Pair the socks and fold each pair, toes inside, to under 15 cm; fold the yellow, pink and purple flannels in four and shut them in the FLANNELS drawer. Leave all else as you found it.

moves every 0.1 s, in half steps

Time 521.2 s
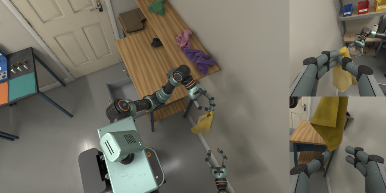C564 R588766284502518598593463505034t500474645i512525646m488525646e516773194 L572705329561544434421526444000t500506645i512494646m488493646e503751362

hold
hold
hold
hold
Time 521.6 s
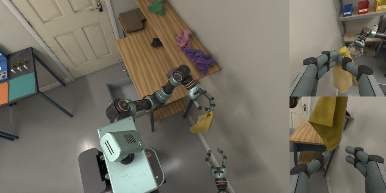C564 R588766284502518598593463505034t500474645i512525646m488525646e516773194 L572705329561544434421526444000t500506645i512494646m488493646e503751362

hold
hold
E495498
E478491
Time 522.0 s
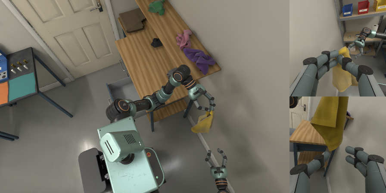C564 R588766284502518598593463505034t500474645i512525646m488525646e516773194 L572705329561544434421526444000t500506645i512494646m488493646e503751362

E458483
E449479
E460483
hold
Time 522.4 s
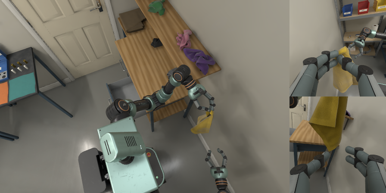C564 R588766284502518598593463505034t500474645i512525646m488525646e516773194 L572705329561544434421526444000t500506645i512494646m488493646e503751362

hold
hold
hold
hold
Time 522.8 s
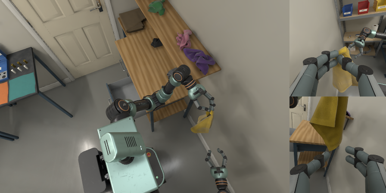C564 R588766284502518598593463505034t500474645i512525646m488525646e516773194 L572705329561544434421526444000t500506645i512494646m488493646e503751362

hold
hold
hold
B499503500
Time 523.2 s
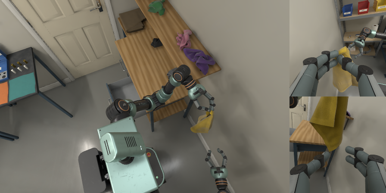C564 R588766284502517598593463505034t500474645i512525646m488525646e516773194 L572705329561544434421526444000t500506645i512494646m488493646e503751362

B497510500
B495518500
B493527500
B490534500
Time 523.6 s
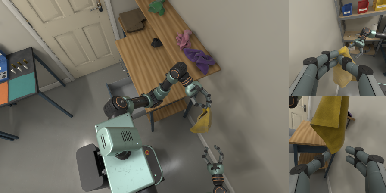C564 R583766290502517598593463505034t500474645i512525646m488525646e512773200 L567705336561544434421526445000t500506645i512494646m488493646e498751367

R493498506 B488542500
B487548500
B485555500
B483558500
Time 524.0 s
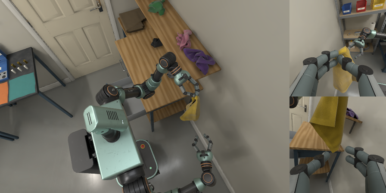C564 R570766308502517598593463505034t500474645i512525646m488525646e499773216 L554705354561544434421526444000t500506645i512494646m488493646e486751384

B482563500
B482566500
B481568500
B480569500
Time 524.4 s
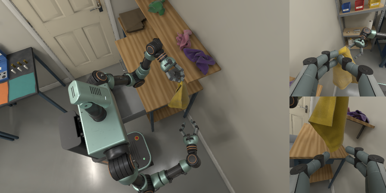C564 R552766332502517598593463505034t500474645i512525646m488525646e482773239 L536705378561544434421526444000t500506645i512494646m488493646e469751407

B480570500
B481568500
B481567500
B482564499
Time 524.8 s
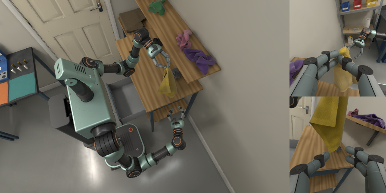C564 R534766356502518598593463505034t500474645i512525646m488525646e464773263 L518705402561544434421526444000t500506645i512494646m488493646e451751431

B483561499
B485555500
B485552500
B487544500
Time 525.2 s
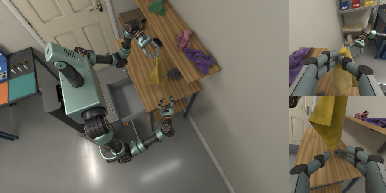C564 R520766376502518598593463505034t500474645i512525646m488525646e449773284 L504705422561544434421526445000t500506645i512494646m488493646e436751451

B489538500
B492530500
B494521500
B496513500
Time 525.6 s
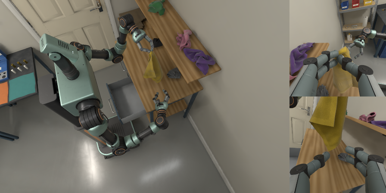C564 R512766386502518598593463505034t500474645i512525646m488525646e441773295 L496705432561544434421526444000t500506645i512494646m488493646e428751462

hold
hold
hold
hold
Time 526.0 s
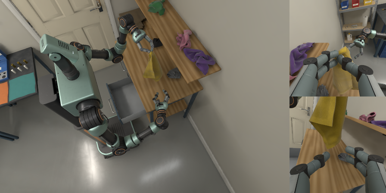C564 R513766385502517598593463505034t500474645i512525646m488525646e440773296 L496705431561544434421526445000t500506645i512494646m488493646e427751463

hold
hold
hold
hold
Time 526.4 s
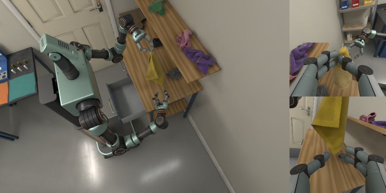C564 R512766385502518598593463505034t500474645i512525646m488525646e440773296 L496705431561544434421526445000t500506645i512494646m488493646e427751463

hold
hold
hold
hold
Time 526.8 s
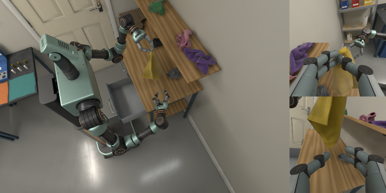C564 R512766385502518598593463505034t500474645i512525646m488525646e440773296 L496705431561544434421526445000t500506645i512494646m488493646e427751463

hold
hold
hold
hold
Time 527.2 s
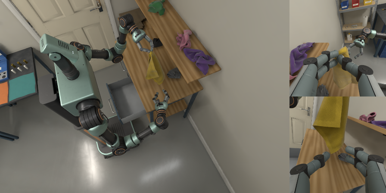C564 R512766385502518598593463505034t500474645i512525646m488525646e440773296 L496705431561544434421526445000t500506645i512494646m488493646e427751463

hold
hold
hold
hold
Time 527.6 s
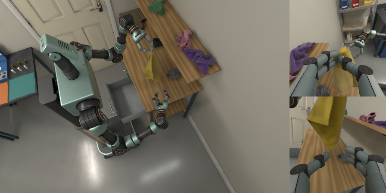C564 R512766385502518598593463505034t500474645i512525646m488525646e440773296 L496705431561544434421526445000t500506645i512494646m488493646e427751463

hold
hold
hold
hold
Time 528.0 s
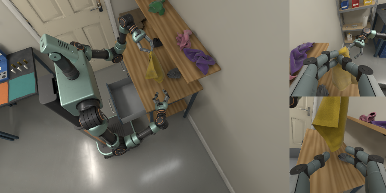C564 R512766385502518598593463505034t500474645i512525646m488525646e440773296 L496705431561544434421526445000t500506645i512494646m488493646e427751463

hold
hold
hold
hold
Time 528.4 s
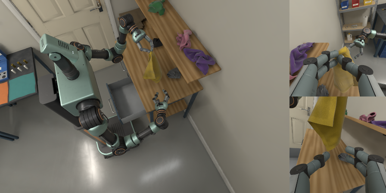C564 R512766385502518598593463505034t500474645i512525646m488525646e440773296 L496705431561544434421526445000t500506645i512494646m488493646e427751463

hold
hold
hold
hold
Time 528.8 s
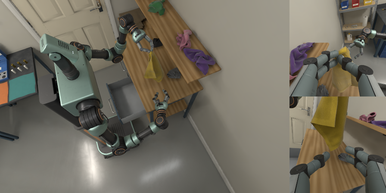C564 R512766385502518598593463505034t500474645i512525646m488525646e440773296 L496705431561544434421526445000t500506645i512494646m488493646e427751463

hold
hold
hold
hold
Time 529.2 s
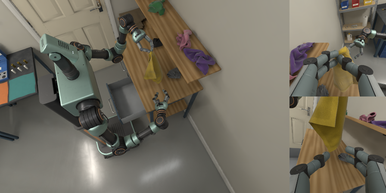C564 R512766385502518598593463505034t500474645i512525646m488525646e440773296 L496705431561544434421526445000t500506645i512494646m488493646e427751463

hold
hold
hold
hold
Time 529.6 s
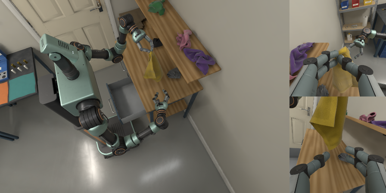C564 R512766385502518598593463505034t500474645i512525646m488525646e440773296 L496705431561544434421526445000t500506645i512494646m488493646e427751463

hold
hold
hold
hold
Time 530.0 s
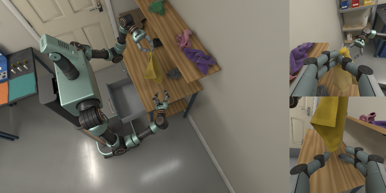C564 R512766385502518598593463505034t500474645i512525646m488525646e440773296 L496705431561544434421526445000t500506645i512494646m488493646e427751463

hold
hold
hold
hold
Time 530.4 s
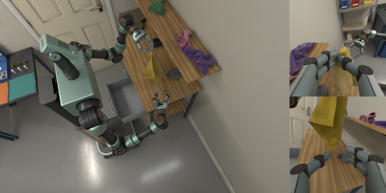C564 R512766385502518598593463505034t500474645i512525646m488525646e440773296 L496705431561544434421526445000t500506645i512494646m488493646e427751463

hold
hold
hold
hold
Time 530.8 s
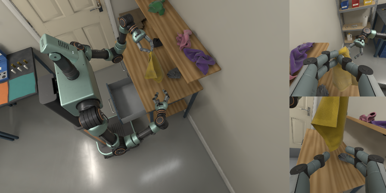C564 R512766385502518598593463505034t500474645i512525646m488525646e440773296 L496705431561544434421526445000t500506645i512494646m488493646e427751463

hold
hold
hold
hold
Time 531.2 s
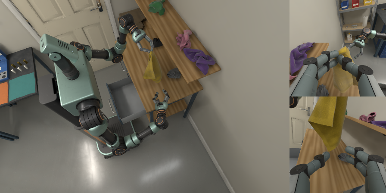C564 R512766385502518598593463505034t500474645i512525646m488525646e440773296 L496705431561544434421526445000t500506645i512494646m488493646e427751463

hold
hold
hold
hold
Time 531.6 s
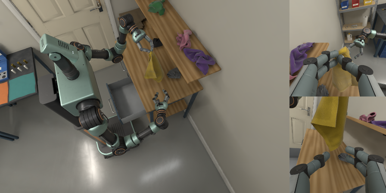C564 R512766385502518598593463505034t500474645i512525646m488525646e440773296 L496705431561544434421526445000t500506645i512494646m488493646e427751463

hold
hold
hold
hold
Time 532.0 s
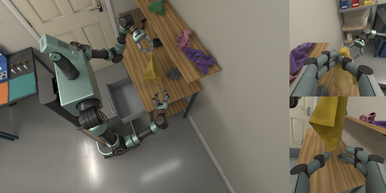C564 R512766385502518598593463505034t500474645i512525646m488525646e440773296 L496705431561544434421526445000t500506645i512494646m488493646e427751463

hold
hold
hold
hold
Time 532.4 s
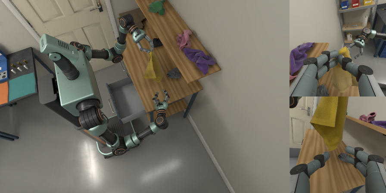C564 R512766385502518598593463505034t500474645i512525646m488525646e440773296 L496705431561544434421526445000t500506645i512494646m488493646e427751463

hold
hold
hold
hold
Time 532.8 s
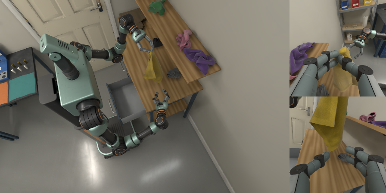C564 R512766385502518598593463505034t500474645i512525646m488525646e440773296 L496705431561544434421526445000t500506645i512494646m488493646e427751463

hold
hold
hold
hold
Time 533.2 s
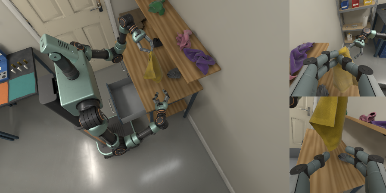C564 R512766385502518598593463505034t500474645i512525646m488525646e440773296 L496705431561544434421526445000t500506645i512494646m488493646e427751463

hold
hold
hold
hold
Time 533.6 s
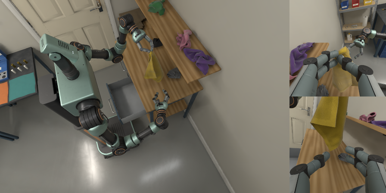C564 R512766385502518598593463505034t500474645i512525646m488525646e440773296 L496705431561544434421526445000t500506645i512494646m488493646e427751463

hold
hold
hold
hold
hold
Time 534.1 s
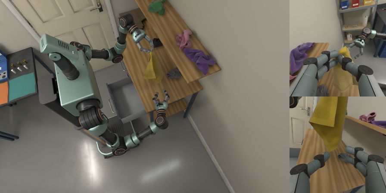C564 R512766385502518598593463505034t500474645i512525646m488525646e440773296 L496705431561544434421526445000t500506645i512494646m488493646e427751463

R498496510502492511500t500498500i500502500m500501500
R497494518504484523500
R500492523507480528500t500499500
R500494523507478528500
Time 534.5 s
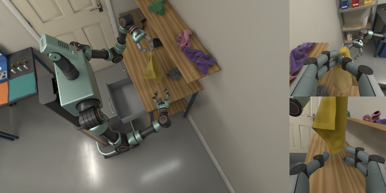C564 R512765388491514599596475513036t500473645i512526647m488526646e445773302 L496705431561544434421526445000t500506645i512494646m488493646e427751463

R498492523507478528500
R497492520505480527500
R499492521505480527500
R498492523507478528500
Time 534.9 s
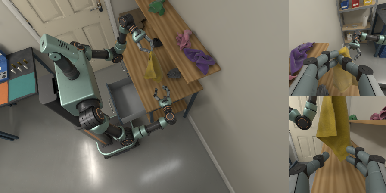C564 R512764393473506596596495527037t500473645i512526647m488526646e453771311 L496705431561544434421526445000t500506645i512494646m488493646e427751463

R497494525507480528500
R497494525507480528500
R498494523507480528500
R498494523505478527500
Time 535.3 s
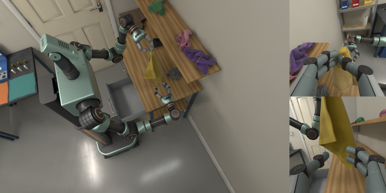C564 R511763398459494591590512541037t500473645i512526647m488526646e459768321 L496705431561544434421526445000t500506645i512494646m488493646e427751463

R498494523505478527500
R498494523505480527500
R496494522507480528500
R495494524505482526500
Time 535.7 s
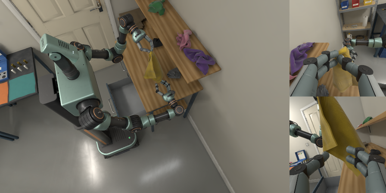C564 R511762403448481583578528556037t500473645i512526647m488526646e466762330 L496705431561544434421526445000t500506645i512494646m488493646e427751463

R495494526503488516500
R494492528
R491492529
R489492528
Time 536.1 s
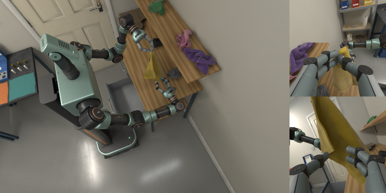C564 R510761409445476580573533560037t500473645i512526647m488526646e469759335 L496705431561544434421526445000t500506645i512494646m488493646e427751463

R487490518
R482486508
R478486502
R478486500
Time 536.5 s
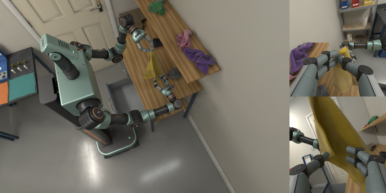C564 R507759412445476580573533560037t500473645i512526647m488526646e465762336 L496705431561544434421526445000t500506645i512494646m488493646e427751463

R478484500
R478484502
R478484502
R480486503
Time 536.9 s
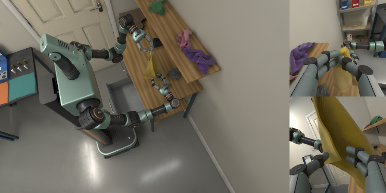C564 R503756413445476580573533560037t500473645i512526647m488526646e461765336 L496705431561544434421526445000t500506645i512494646m488493646e427751463

R487490501
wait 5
R497498497
hold
hold
hold
Rt500505500i500495500m500496500
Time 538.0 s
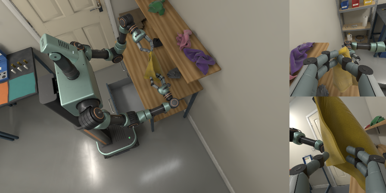C564 R502755413445476580573533560037t500473645i512526647m488526646e460765336 L496705431561544434421526445000t500506645i512494646m488493646e427751463

R496498500
R493496502t500505500i500495500m500496500
R492496503t500505500i500495500m500496500
R492498503t500505500i500495500m500496500
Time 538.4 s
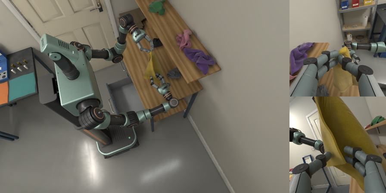C564 R501755413445476580573532560025t500479645i512521647m488521646e459766337 L496705431561544434421526445000t500506645i512494646m488493646e427751463

R493498502t500505500i500495500m500496500
Rt500505500i500495500m500496500
Rt500505500i500495500m500496500
Rt500505500i500495500m500496500
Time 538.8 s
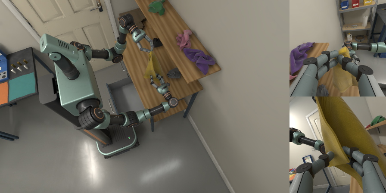C564 R500755414445476580573532560014t500485645i512515647m488517646e458766337 L496705431561544434421526445000t500506645i512494646m488493646e427751463

Rt500505500i500495500m500496500
Rt500505500i500495500m500496500
Rt500505500i500495500m500496500
Rt500505500i500495500m500496500
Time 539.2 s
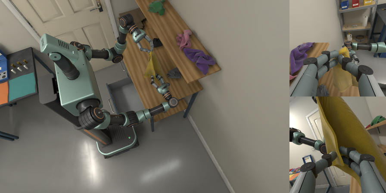C564 R500755414445476580573533560003t500491645i512509647m488512646e458766337 L496705431561544434421526445000t500506645i512494646m488493646e427751463

Rt500505500i500495500m500496500
Rt500505500i500494500m500496500
Rt500506499i500493499m500495500
Rt500502499i500492499m500494500
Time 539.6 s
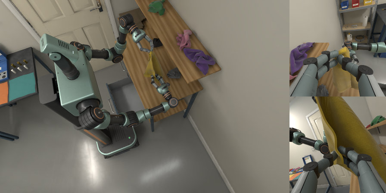C564 R500755414445476580573533560000t500492647i512508649m488510647e458766337 L496705431561544434421526445000t500506645i512494646m488493646e427751463

Ri500496498m500493499
Rm500492499
Rt500505498i500495498m500497499
Rt500512495i500489496m500493496
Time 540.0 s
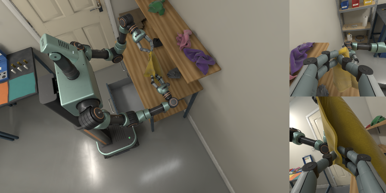C564 R500755414445476580573533560000t500491647i512506648m488507648e458766337 L496705431561544434421526445000t500506645i512494646m488493646e427751463

Rt500520490i500483493m500487493
Rt500527485i500478489m500481490
Rt500526485
hold
